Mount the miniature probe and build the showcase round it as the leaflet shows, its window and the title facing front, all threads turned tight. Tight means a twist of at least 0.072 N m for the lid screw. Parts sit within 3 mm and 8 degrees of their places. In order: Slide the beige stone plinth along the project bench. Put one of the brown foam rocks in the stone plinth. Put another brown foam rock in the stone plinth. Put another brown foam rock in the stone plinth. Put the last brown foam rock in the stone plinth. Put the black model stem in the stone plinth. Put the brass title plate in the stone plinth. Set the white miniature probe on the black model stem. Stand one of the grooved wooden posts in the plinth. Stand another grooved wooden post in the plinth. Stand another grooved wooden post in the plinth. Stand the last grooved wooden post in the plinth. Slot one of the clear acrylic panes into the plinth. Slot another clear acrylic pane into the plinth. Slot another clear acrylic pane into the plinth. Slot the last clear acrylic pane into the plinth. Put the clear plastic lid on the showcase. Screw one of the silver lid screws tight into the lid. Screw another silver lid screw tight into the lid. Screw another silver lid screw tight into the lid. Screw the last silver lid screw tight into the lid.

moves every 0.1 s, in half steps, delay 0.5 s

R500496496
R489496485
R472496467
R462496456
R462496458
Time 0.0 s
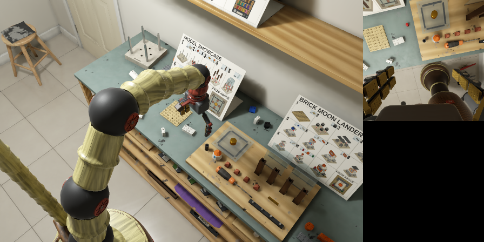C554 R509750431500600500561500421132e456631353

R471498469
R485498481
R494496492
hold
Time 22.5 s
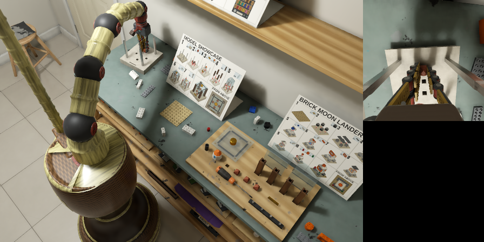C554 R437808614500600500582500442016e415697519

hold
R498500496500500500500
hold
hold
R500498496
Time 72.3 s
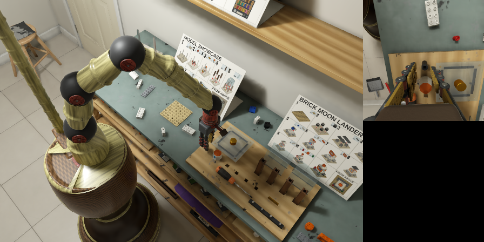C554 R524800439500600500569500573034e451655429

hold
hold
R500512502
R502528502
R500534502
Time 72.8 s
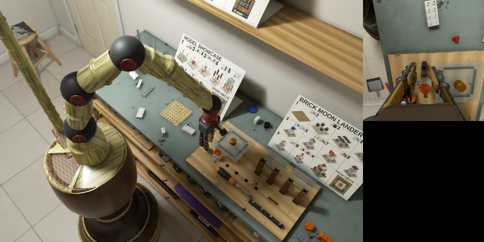C554 R524800439500600500569500573034e451655430

R500528502500500498473
R498516500
hold
R498496500
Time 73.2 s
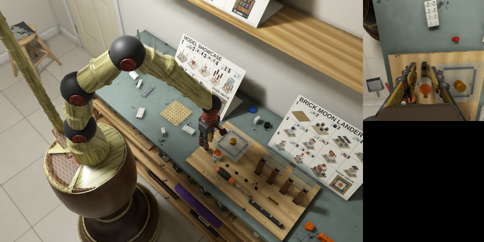C554 R524802440500600500569500573034e454656430

hold
hold
hold
R498498500
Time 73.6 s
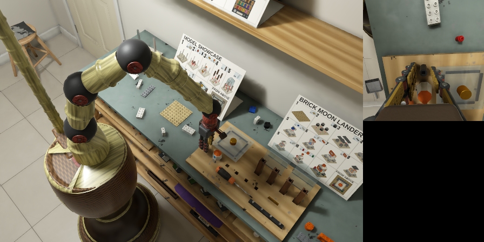C554 R524808440500600500569500573034e456659430

hold
hold
R498480500
R496460504
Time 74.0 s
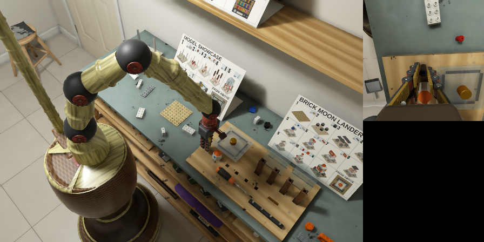C554 R524808440500600500569500573016e456659430

R489440524
R480436549
R468444585500498500500
R457460610
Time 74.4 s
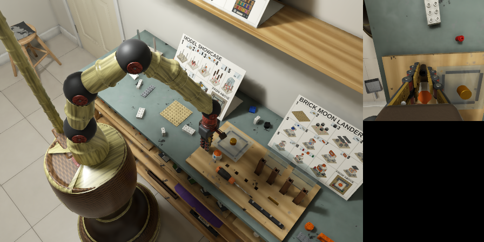C554 R524808440500600500569500573016e455658430

R452474624500496502500
R450478626
R446484626
R444484626504498500500
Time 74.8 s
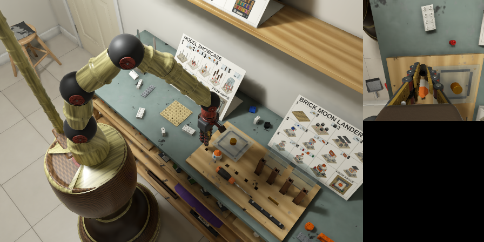C554 R522796447501600500569500573016e447652434

R442486623504496500500
R444488624502496502500
R444490624502496502500
R442492623
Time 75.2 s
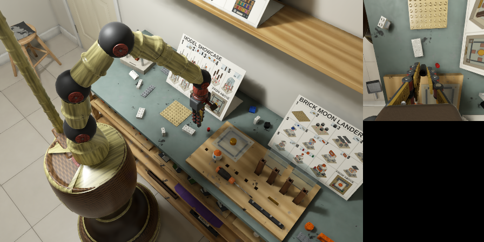C554 R512791472501600498567501574016e440650444

R440492621
R440490621502496502500
R440490621
R438494619502496500500
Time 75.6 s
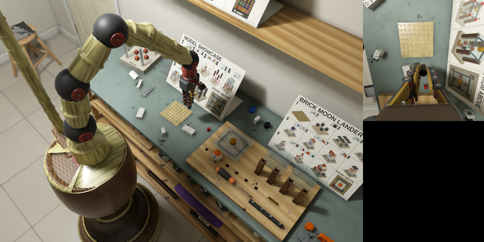C554 R501789499501600499566501575016e436650455

R436496619504496500500
R436494619
R434494617502496502500
R433496615502496502500
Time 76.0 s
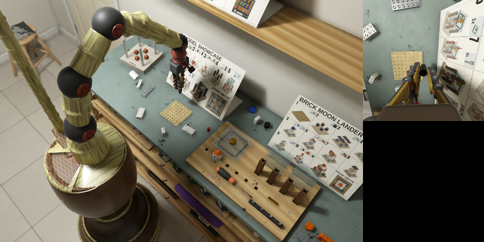C554 R489787525501600498564501577016e432653466

R431496615
R429496615502498500500
R427500613502496500500
R425502611
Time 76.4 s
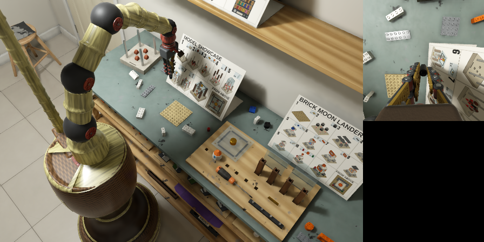C554 R476787550501600499562500578016e427658479

R421504608504496502500
R417508604
R412518592502498500500
R412530578502498500500
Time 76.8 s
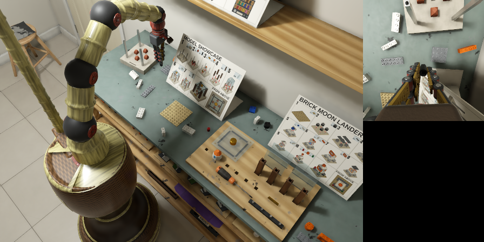C554 R461786575501600498561501580016e422666493

R430540549
R455546522
R482534503
R496520496
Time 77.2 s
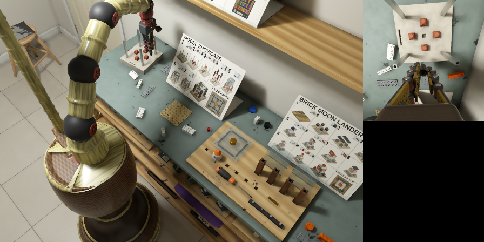C554 R444788597500600499559501581016e415677507

R500506496
hold
hold
hold
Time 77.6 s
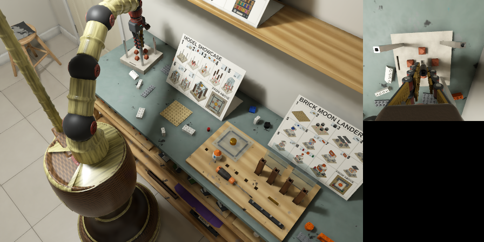C554 R431797607501600499558500581016e411684513

hold
hold
R500496496
R502496494
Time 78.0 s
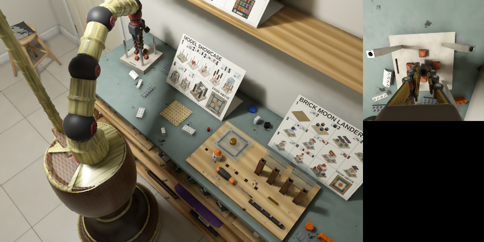C554 R431799607500600500558500581016e411684513

R502496492
hold
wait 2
R500500498
R500504498
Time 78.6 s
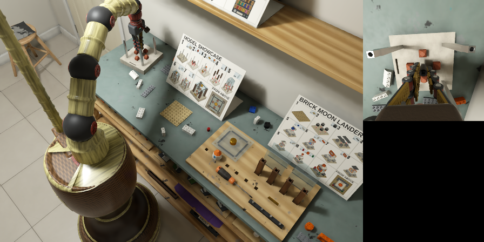C554 R432799607500600500558500581016e411684512

R500508498
R500510498
R500510496
R500510496
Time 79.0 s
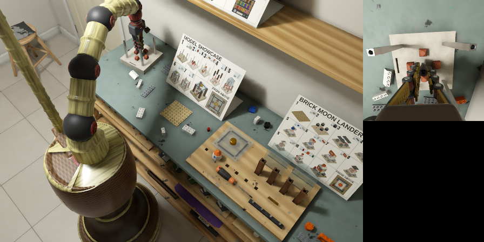C554 R432799606500600500558500581016e411684513

R500512496
R500512496
hold
hold
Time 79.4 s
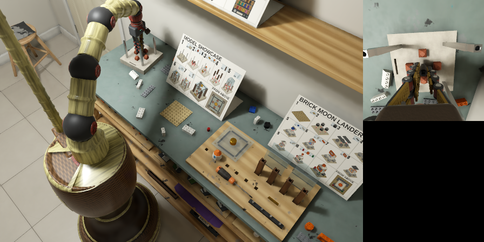C554 R432802606500600500558500581016e412686513

R500502496500498500511
hold
hold
hold
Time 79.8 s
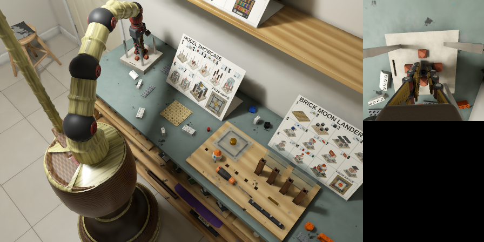C554 R432804606500600500558500581016e412687514

hold
hold
R498492496
hold
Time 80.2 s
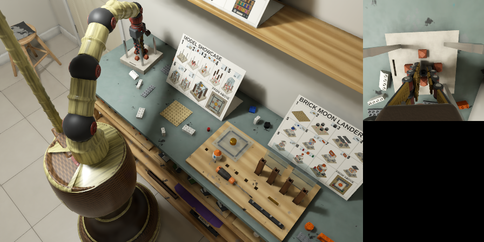C554 R432804606500600500557500582016e412687514

hold
hold
R500470498500500500493
R504440494
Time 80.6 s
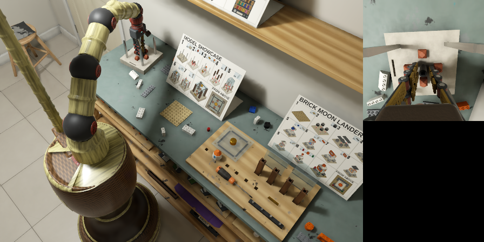C554 R432805606500600500557500582027e412687514

R525412483
R550408466500502500500
R573416441
R584434422
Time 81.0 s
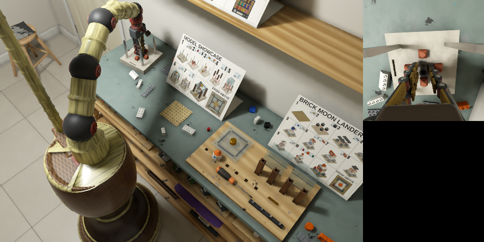C554 R432804606500600499557501582027e412686514

R586450406498502500500
R585458402
R581466398498502500500
R579472394
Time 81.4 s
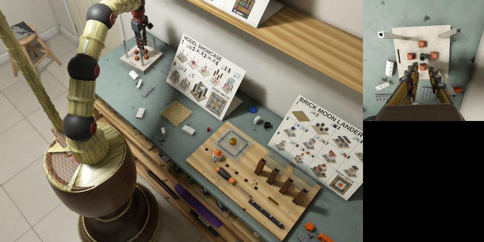C554 R441786600500600500558500581020e415675505

R579476390498502500500
R577478387
R577480387498502498500
R575484387498502498500
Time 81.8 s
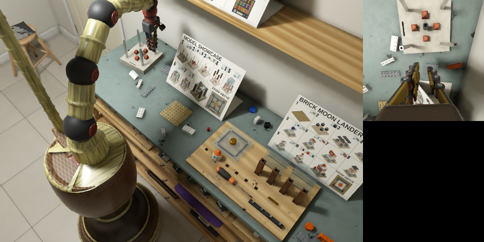C554 R459778581500600500559500581020e421664491

R575488387
R573490385498502500500
R573492385
R574494383498504500500
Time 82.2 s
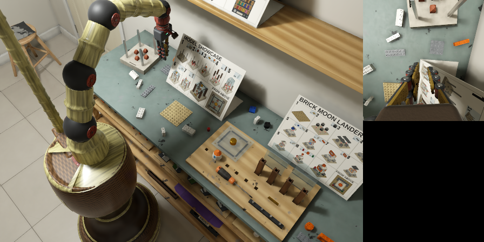C554 R475774558500600500560500580020e426655477

R574494383
R572496383498502498500
R572498383498502498500
R572498383
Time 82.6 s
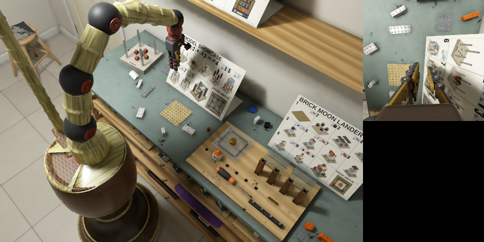C554 R490772535500600500561500579020e430650465

R572500383498502498500
R572502383
R570504383498502500500
R572506383
